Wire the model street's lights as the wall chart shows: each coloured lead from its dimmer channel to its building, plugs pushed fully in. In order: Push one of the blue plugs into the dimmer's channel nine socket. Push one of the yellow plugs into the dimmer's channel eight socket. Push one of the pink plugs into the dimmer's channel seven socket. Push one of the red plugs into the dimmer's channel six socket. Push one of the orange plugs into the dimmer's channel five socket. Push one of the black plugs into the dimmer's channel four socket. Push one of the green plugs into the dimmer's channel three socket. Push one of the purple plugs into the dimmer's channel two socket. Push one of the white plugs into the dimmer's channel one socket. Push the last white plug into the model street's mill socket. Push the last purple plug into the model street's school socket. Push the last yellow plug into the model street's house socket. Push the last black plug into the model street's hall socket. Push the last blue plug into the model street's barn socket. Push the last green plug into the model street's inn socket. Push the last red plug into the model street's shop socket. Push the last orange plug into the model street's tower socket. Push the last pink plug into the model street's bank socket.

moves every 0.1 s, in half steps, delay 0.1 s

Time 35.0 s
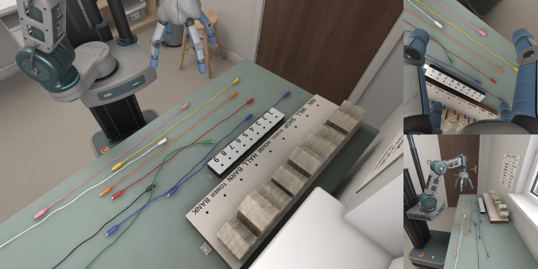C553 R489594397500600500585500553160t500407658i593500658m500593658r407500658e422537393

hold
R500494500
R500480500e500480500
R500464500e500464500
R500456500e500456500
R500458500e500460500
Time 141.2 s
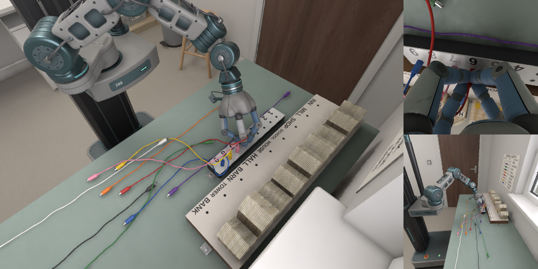C553 R531652361522585452597479507006t500490653i508500652m500514655r484500656e462554399

Rt500510495i482500488m500476485r527500483
R500496500t500501499i494500496m500488493r514500491
Rt500491503i509500503m500503500r499500499
Rt500487505i515500505m500509503r493500502
Rt500490504i514500505m500510503r493500502
Rr493500502
Ri503500501m500503501r497500501
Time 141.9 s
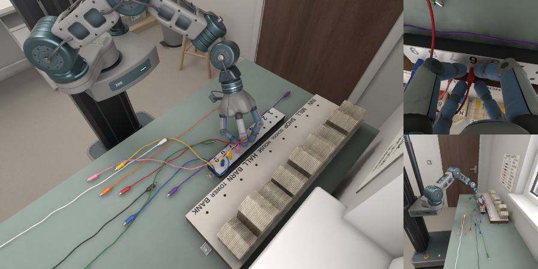C553 R531651361522585452597479507028t500477658i522500657m500524658r477500657e462553399

Rr499500500
Rm500499500
Ri502500501
R500498500
R500496500
R500490500
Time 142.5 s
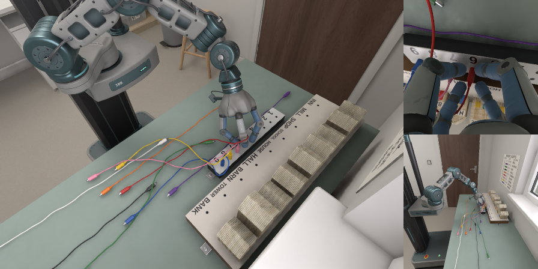C553 R531651361522585452597479507028t500477658i523500658m500524658r476500657e462553399

R500482500
R497474503
R491468508
R485460516
R479450524i500500499
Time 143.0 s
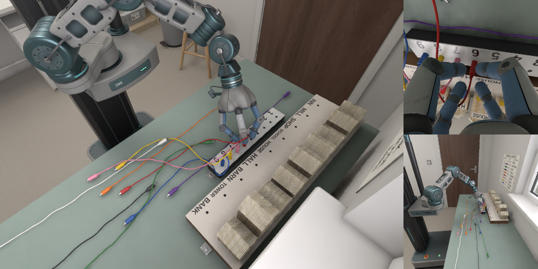C553 R530644363522585452597479507028t500477658i524500658m500524658r476500657e458548400

R477454526501506501500t500502499i496500498m500497499r503500499
R477470523507514505500t500506497i490500496m500491496r509500496
R480482523512522508500t500502499i497500499m500496499r503500499
R480482523514530506500t500505498i493500497m500492496r508500497
R479482527515532508500t500508497i488500494m500487494r512500494e507500502
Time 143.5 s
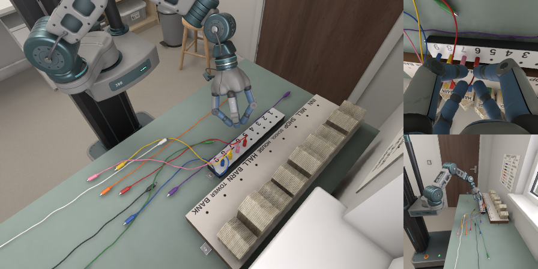C553 R524635369514588455598482494018t500481656i518500655m500518656r481500655e455543402

R481486530517532507500t500509496i487500493m500487493r513500493e506502500
R487490533518532505500t500495503i508500504m500508504r493500504e513508499
R494496538517532504500t500492504e517508501
R498502540517532504500
R499502541517532504500i504500502r496500502
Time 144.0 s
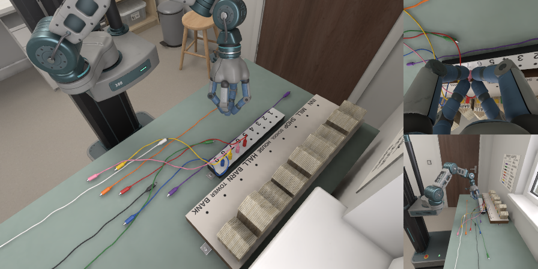C553 R520633379498594467592489463019t500480657i519500656m500518656r482500656e458544402

R499502541517532501500
R499502541518532500500
R498502540520532498500
R498502540519532497500
R498502542519532497500
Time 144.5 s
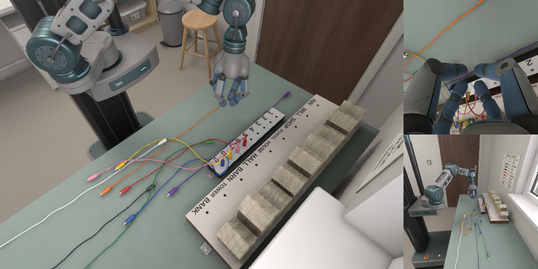C553 R519633390490598484577497436022t500479657i521500657m500520657r480500657e458547400

R499502541517532495500
R498502540519530494500
R495502539519530494500e478512482
R496500541517532492500e477508486
R496502541518532490500
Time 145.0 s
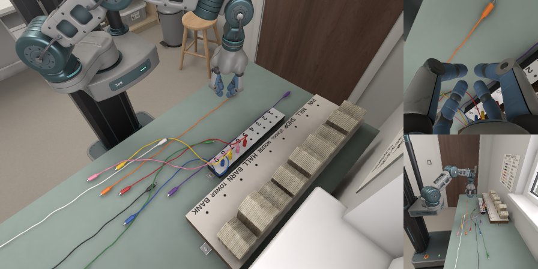C553 R518634402493600502555505417022t500479657i521500657m500520657r479500657e453550397

R496504541518532490500
R496504541518532490500
R498508537518532490500
R498518528516532488500
R503530519515532487500
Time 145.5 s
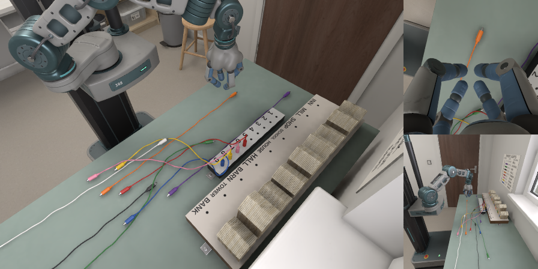C553 R518635413505599516529514405022t500479657i521500657m500520657r479500657e447548397

R506536513515532487500
R507536507512528487500
R505532506509522489500
R504524504506518492500
R503518503505514493500
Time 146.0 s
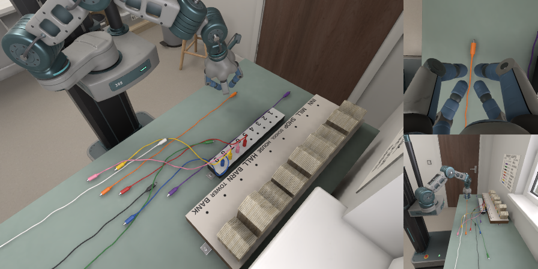C553 R520644416519595523506522403022t500479657i521500657m500520657r479500657e443549397

R501512501503510495500
R501508501502506496500
R501506501500504497500
hold
hold
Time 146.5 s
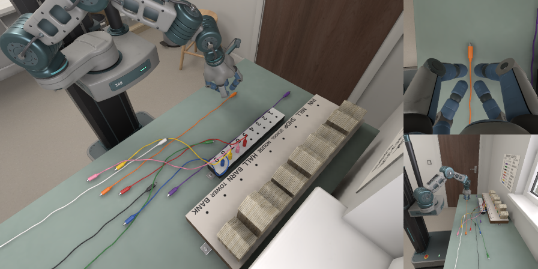C553 R520647416525594523499524403022t500479657i521500657m500520657r479500657e442550398

hold
R511508509e507514505
R520520520
R528532528
R534536532
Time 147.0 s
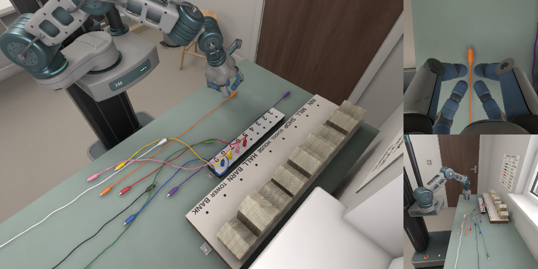C553 R523650419525594523500524403022t500479657i521500657m500520657r479500657e446554399

R531532529
R523526520
R512522511501502499500
R504518504
R501514501
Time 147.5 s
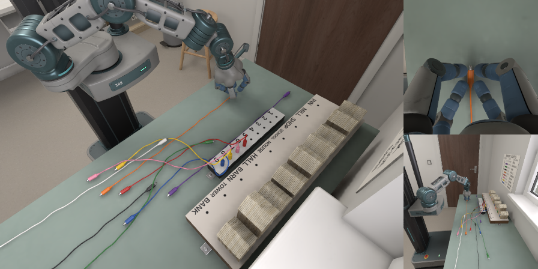C553 R529658425525594523499524403022t500479657i521500657m500520657r479500657e453559401

R501510501
R501506501
hold
hold
Rt500505500i495500500m500496500r505500500
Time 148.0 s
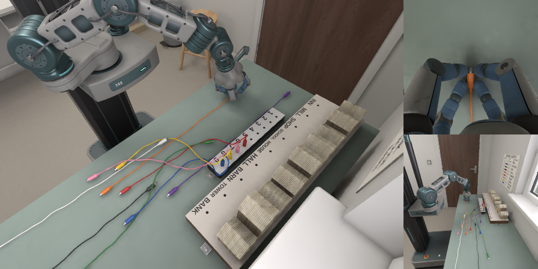C553 R529659425525594523499525403022t500479657i521500657m500520657r479500657e453560401

hold
Rt500505500i495500500m500496500r505500500
Rt500505500i495500500m500498500r501500500
Rt500505500i495500500m500501500
Rt500505500i495500500m500501500
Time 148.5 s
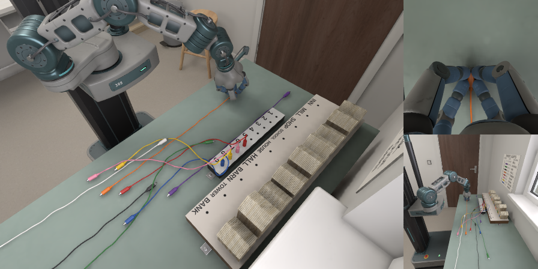C553 R529659425525594523499525403011t500487657i514500658m500518658r483500658e453560401

Rt500505500i495500500
Rt500505500i494500500
Rt500505500i493500500
Rt500504498i494500497m500495498r505500498
Rt500506496i491500494m500491496r509500496
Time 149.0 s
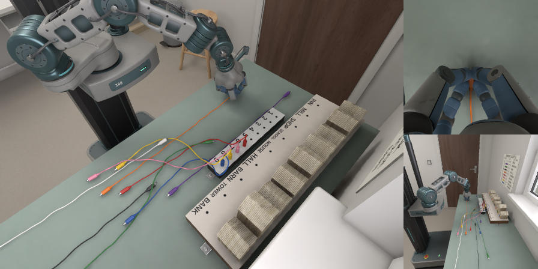C553 R529659425525594523499525403009t500490659i511500660m500518658r484500658e453560401

Ri491500493
Rt500508496i489500494m500492497r509500496
Rt500508496i488500494m500492497r509500496
R500502500t500509495i486500493m500491496r510500495
Rt500510495i485500492m500490495r512500494
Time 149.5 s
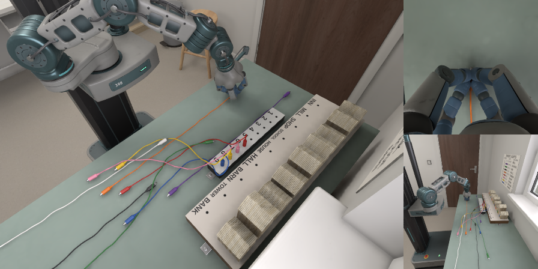C553 R529659425525594523499525403004t500491658i511500658m500514656r487500657e453560401

Ri484500492m500489495r513500494
Rt500511494i483500491m500487494r514500493
R500500500t500506497i491500496m500496498r506500498
R500496500t500512493i481500489m500486492r516500491
R500490500t500513492i480500487m500484491r517500490
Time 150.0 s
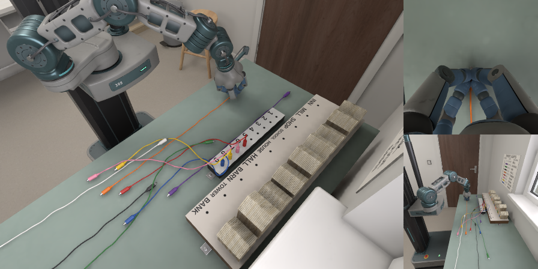C553 R529659425525594523499524403003t500492658i510500659m500514657r487500657e453560401

R500482500t500514492i478500487m500483490r518500489
R500476500t500514491i478500486m500482489r519500488
R500470500t500515491i477500485m500481488r521500487
R500470500t500516491i476500485m500480488r522500487e492488500
R500482500t500516490i475500483m500479487r523500486e493500501
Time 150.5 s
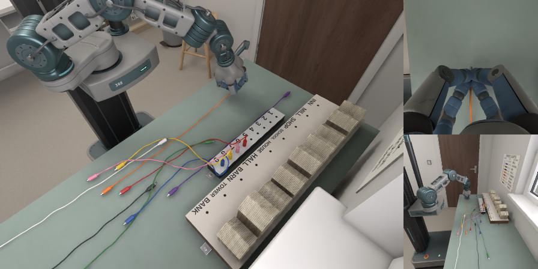C553 R529653425525594523499525403003t500492657i510500658m500514657r487500657e451556401

Rt500511494i483500490m500486493r515500492e496504501
Rt500504498i493500496m500495498r506500497
Rt500503498i495500497m500497499r504500498
Rt500503498i495500497
Rt500503498r504500498
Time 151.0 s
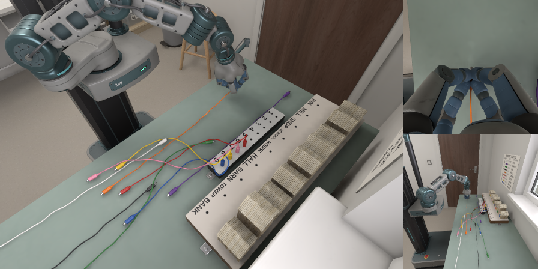C553 R529652425525594523499525403004t500491658i511500658m500514657r487500657e451557401

hold
Rt500503498i495500497
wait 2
R500480500496500496500t500503498
R502462496492502491500i495500497
R503456473489504485500t500502498e471458504
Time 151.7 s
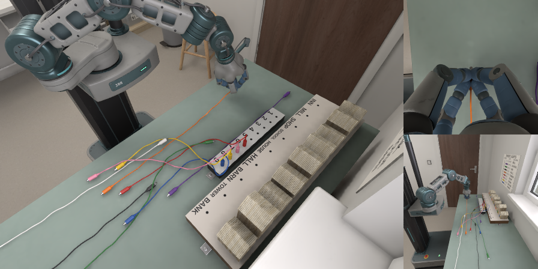C553 R530649425527594522499523403005t500490657i511500658m500514657r487500657e448554402

R507464445487506482500i496500497e475450493
R510472416484508479500e474462486
R517478405483508478500
R529484412479508476500i496500498
R546490432477508475500
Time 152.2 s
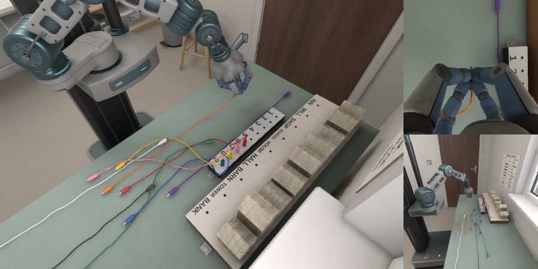C553 R533641406545589507496510401005t500490657i512500657m500514657r487500657e442546399

R571498480477508475500t500502499
R587506522480508478500
R579518531484506482500
R559528517489504488500
R534532502493502493500
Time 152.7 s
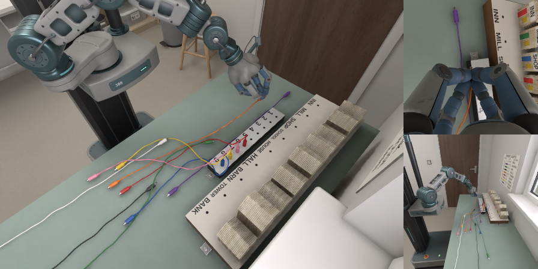C553 R552642403561579489490494401005t500490657i512500657m500514657r487500657e452555405

R519534494
R513530491e513528496
R510526491i497500498
R506520492501500499500
R504514496503498497500t500501499
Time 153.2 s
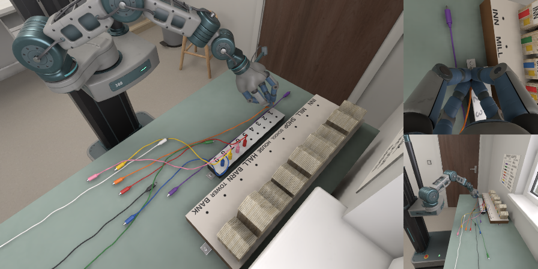C553 R557650401562577487489492401005t500490657i512500657m500514657r487500657e456561405

R503508495502498496500
R502506496502498496500m500497498
R499504499503498497500t500498500i501500499m500499499r502500499
R499504499503498497500t500491501i507500501m500502500r497500500
R500504497503496495500t500488501i511500501m500505501r494500501
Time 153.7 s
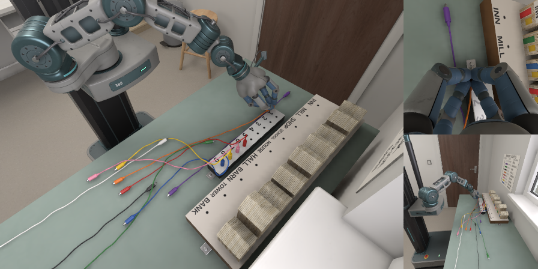C553 R558652400565575490491495401007t500488656i513500657m500514657r487500657e456562403

R500506497505494493500m500505501r494500501
R497508494508492488500t500496500i505500500m500505501r495500501
R497510494512488484500t500499500i501500500m500504501r498500500
R495510494514484480500t500501500i499500500m500504501
R495512494515484478500t500502500i498500500
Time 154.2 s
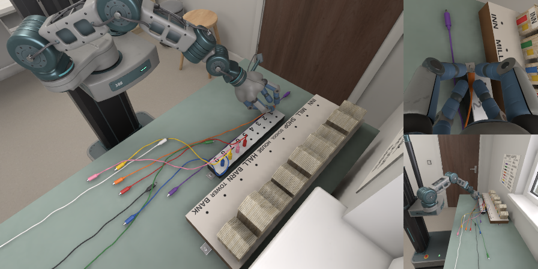C553 R558652399574568500499502400022t500478657i522500658m500519657r480500658e453564398

R493514493517484477500
R493516493518482478500
R493514495517482480500i499500500
R496510496514486480500t500501500
R499508499511490488500r501500500
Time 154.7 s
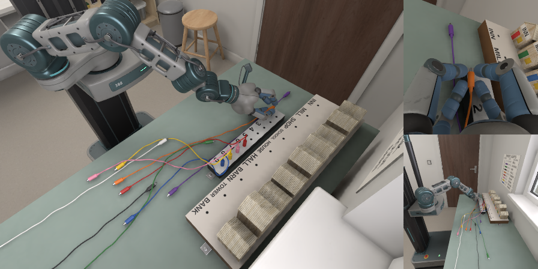C553 R557654398585550520515514402022t500480657i520500658m500521657r480500658e451573387

Rt500505500i495500500
Rt500502499i495500498m500496499r506500498e496512498
R501506501t500508495i486500492m500485493r516500492
Rt500514491i477500485m500475485r526500484
Rt500513492i480500487m500475485r526500484
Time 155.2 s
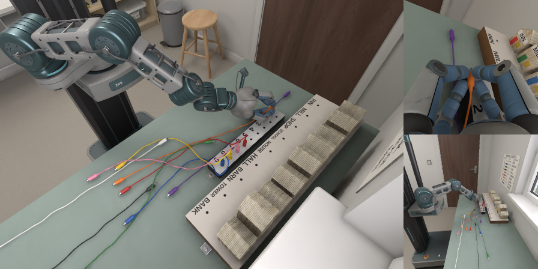C553 R557654398586546524518517403011t500487654i511500653m500517656r483500657e450576385

R499502501t500506497i489500494m500481489r521500488
R499500501t500511493i481500487m500473482r530500480
R500498503t500512493m500472482
R498496504
R498492504
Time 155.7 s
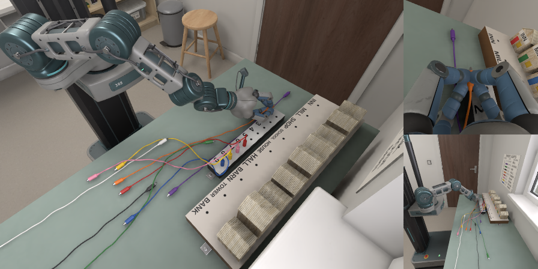C553 R557654398585546524518517403007t500490652i508500652m500516655r484500656e450575386

R497490503
R497486505497502503500
R494482508495504507500
R491476511494506508500
R492472512494508508500
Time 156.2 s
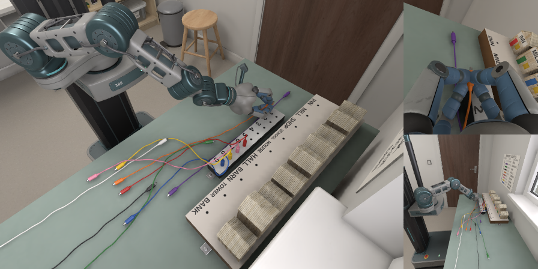C553 R556651400584549522516515402007t500490652i508500652m500516655r484500656e448569389

R494474514494508511500
R494480511494506511500
R497488505
R499496501499502501500
R500500500
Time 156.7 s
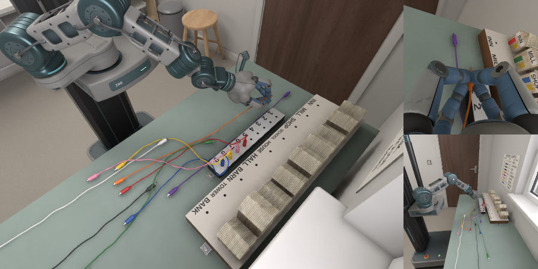C553 R554646402582556515510512401007t500490652i508500652m500516655r484500656e447562394

hold
hold
hold
R499496501498496504500
R497490503497490511500
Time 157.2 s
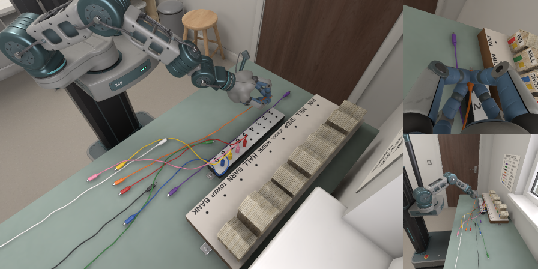C553 R554645402581557515511511401007t500490652i508500652m500516655r484500656e447562394

R497484503495486515500
R496482504493482519500
R494482503490478522500
R490484498489476523500
R488490489486476523500
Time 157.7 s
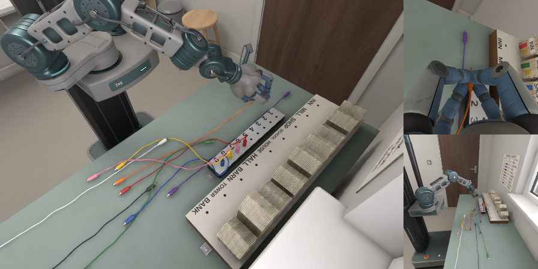C553 R552642403566571523526507404007t500490652i508500652m500516655r484500656e448556390

R488492484483474523500
R485496481483474523500
R485496481482476522500
R484494482480476520500
R484494482479474519500e517500498
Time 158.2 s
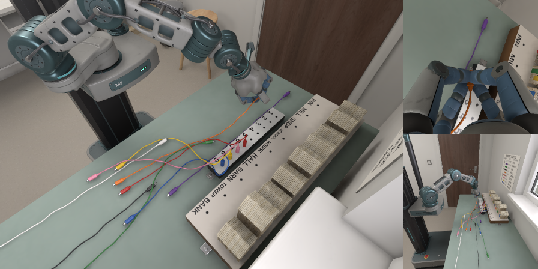C553 R547640398545586523548499412007t500490652i508500652m500516655r484500656e453554387

R485498481478474517500
R484498482478476517500
R485496484476476516500
R485496484475476514500
R484498482474476513500
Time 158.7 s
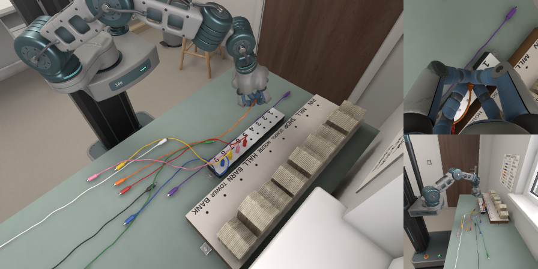C553 R542640393527596512568490427007t500490652i508500652m500516655r484500656e457553389

R483498483472476511500
R484496485473476508500
R484496485471476507500
R483498483471476507500
R483498483471476504500
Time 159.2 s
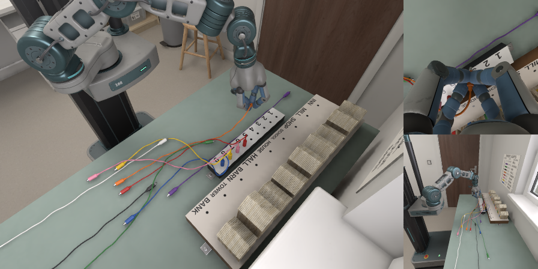C553 R537639388519598493583480448007t500490652i508500652m500516655r484500656e457550395

R483498483472474501500
R481498482470474500500
R481498482470476500500
R481498482470476497500
R481498482471476494500e473496524
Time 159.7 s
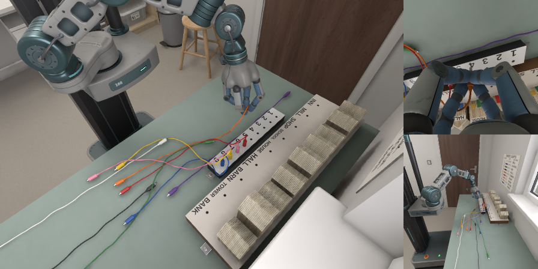C553 R533638382523593473592470476007t500490652i508500652m500516655r484500656e453547401

R480498483471476494500
R483502481472476493500
R489506475474478491500
R506520465481484493500
R523532460489490497500i480500486
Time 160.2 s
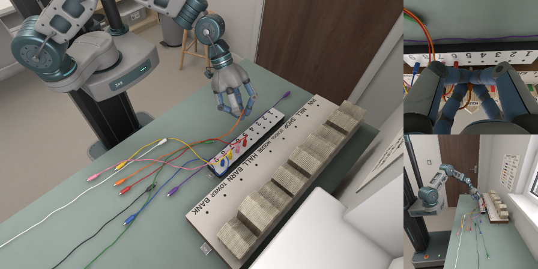C553 R530640375536583458592462504007t500490652i508500652m500516655r484500656e448547404

R530534462
R526524472
R518516481
R512514487
R508510491
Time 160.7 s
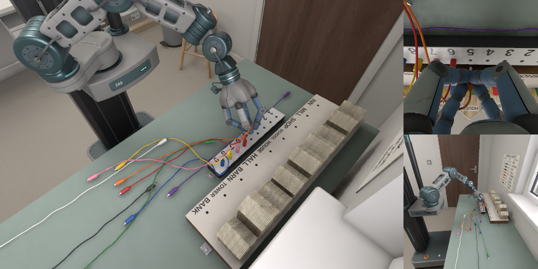C553 R536646368537582457592462506007t500490652i508500652m500516655r484500656e454553401

R506506492
R504502496
hold
hold
hold
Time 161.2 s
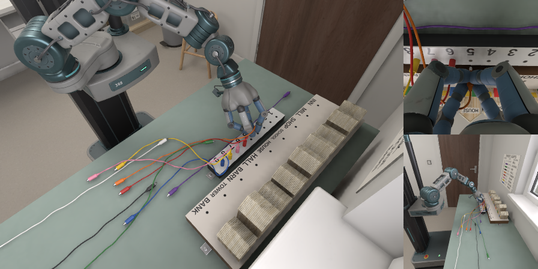C553 R537647367537582457592461506007t500490652i508500652m500516655r484500656e455553400

hold
hold
hold
R500510500499500499500
R499518499
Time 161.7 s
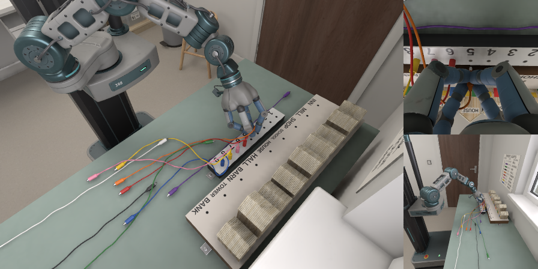C553 R537648367538582457592461506007t500490652i508500652m500516655r484500656e455554400

R499520499497498500500
R500514500
R501512501500500500500
R500514500r530500480
R500518500
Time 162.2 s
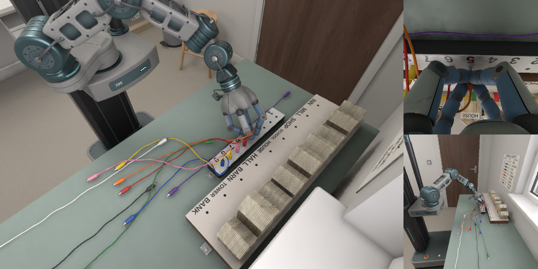C553 R537651367538581456592461507007t500490652i508500651m500516655r484500656e457556400

R500520500i481500487
R499522499
R499526499
hold
Rm500472482
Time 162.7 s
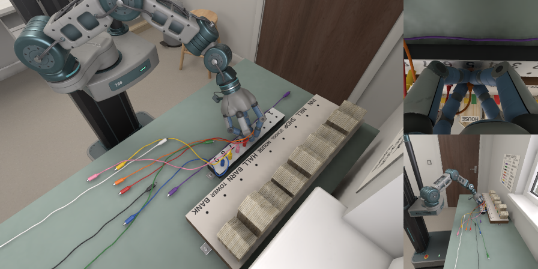C553 R537653367539581456591460507007t500490652i508500651m500515655r484500656e457557401

R500512500
R499508499e499506499
R499502499e496504498
R500498500
R500498500
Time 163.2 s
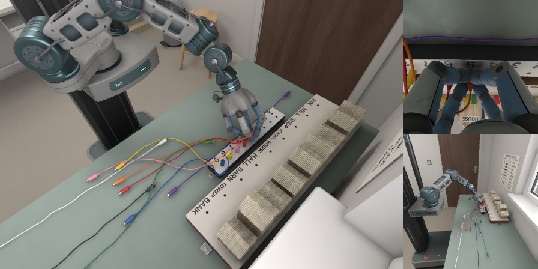C553 R537653367538582456592461507007t500490652i508500651m500515655r484500656e457557400

hold
hold
R501498499t500510495i483500489m500475484r527500483
Rt500501499i495500497m500487492r515500491
Rt500491504i510500504m500502500r499500499
Rt500487504i515500505m500508502r493500501
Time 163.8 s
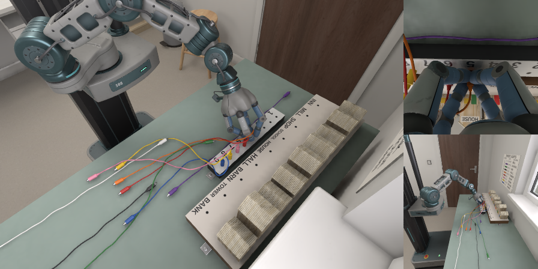C553 R537653367538582456592461507009t500488653i509500652m500516655r483500656e457557400

Ri514500505m500508502r493500501
R497500500t500492503r493500502
Rm500502501
R497504500t500495502i505500502r496500501
Rt500494502i505500502
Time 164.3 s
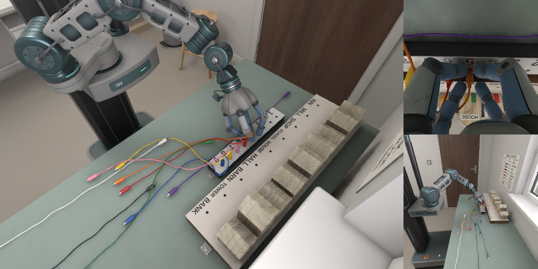C553 R537652367538581456592460507026t500479656i521500656m500524657r476500658e456556400

Ri506500502
R497504500t500494502i506500502r499500500
R497502500
R497496500t500495502i505500502
R497488500t500496502i505500502r500500501
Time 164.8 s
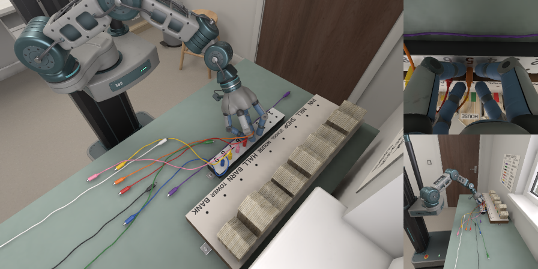C553 R537651367538581456592461507029t500475657i524500657m500524658r475500658e456556400

R496478501i503500502r500500501
R493468507t500502500i498500500r501500500
R485458516t500504499i497500499
R477450523i497500499
R473450530501506501500t500505498i494500498m500496499r505500498
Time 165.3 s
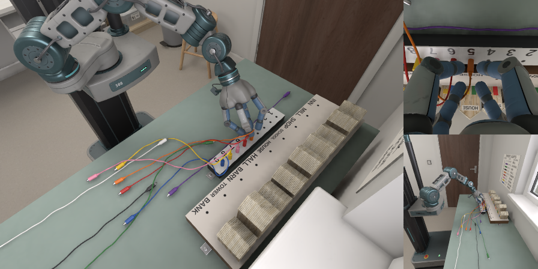C553 R535643370538582456592461507030t500475658i525500658m500524658r476500658e451549402

R467460538507516505500t500508497i489500496m500490496r511500496
R459472532512524511500t500504498i495500498m500496498r504500498
R448478511516530512500t500505498i492500497m500492497r508500497
R440486487518532511500t500498502i504500502m500504502r496500502e477488489
R433494461518534511500t500497502i504500502
